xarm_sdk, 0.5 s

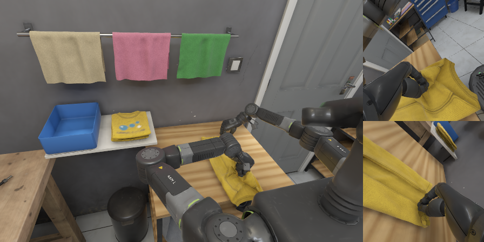R 644 -123 35, 7 2 -100, 20 98 4, 0, tips 16 41 125, 23 47 125, 8 50 127, -12 47 122, -28 49 109. L 374 -70 56, -1 0 -100, -10 99 0, 0, tips 13 -41 124, 21 -46 124, 5 -51 126, -12 -47 122, -28 -49 109. Base. Camera -87 374 731, 78 -24 -58, -25 -97 6
right.set_servo_cartesian([643.6, -123.1, 34.6, 177.8, 3.7, 168.1])
right.set_gripper_position(0)
right.move_thumb(16.2, 41.1, 125.4)
right.move_index(22.8, 47.3, 124.7)
right.move_middle(8.1, 49.6, 126.7)
right.move_ring(-12.2, 47.0, 121.7)
right.move_little(-27.7, 48.7, 109.2)
left.set_servo_cartesian([374.1, -70.0, 56.1, 179.9, -0.4, -174.2])
left.set_gripper_position(0)
left.move_thumb(13.3, -41.1, 123.7)
left.move_index(20.8, -45.9, 124.1)
left.move_middle(5.3, -50.5, 125.7)
left.move_ring(-12.3, -47.0, 121.8)
left.move_little(-27.9, -49.4, 109.4)
base.move(0.0, 0.0, 0.0)

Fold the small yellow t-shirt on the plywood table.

right.set_servo_cartesian([643.4, -115.9, 28.0, 177.8, 3.7, 168.1])
right.move_thumb(18.8, 73.3, 110.0)
right.move_index(18.8, 33.0, 118.5)
right.move_middle(5.0, 39.0, 121.0)
right.move_ring(-12.2, 47.4, 121.7)
right.move_little(-27.6, 48.7, 109.2)
left.set_servo_cartesian([374.3, -54.9, 43.5, 179.9, -0.4, -174.2])
left.move_thumb(19.2, -70.0, 109.9)
left.move_index(19.2, -30.6, 117.1)
left.move_middle(5.1, -40.9, 120.7)
left.move_ring(-12.3, -46.9, 121.8)
